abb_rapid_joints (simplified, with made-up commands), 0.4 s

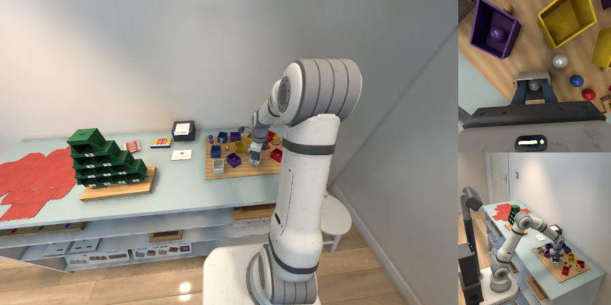R joints 5 20 113 0 47 -68, 527 -41 29, 0 0 -100, 89 -46 0, 30. Torso joints 408. Base. Camera 6 142 584, 72 -7 -69, -9 -100 0
MoveAbsJ [5.0,20.4,113.2,0.1,46.6,-67.6], v10, fine, tool0;
g_MoveTo 30.4;
Set_torso [408.2];
Set_base [0.0,0.0,0.0];

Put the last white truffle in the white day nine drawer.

MoveAbsJ [4.1,18.0,110.3,0.1,51.8,-66.6], v100, fine, tool0;
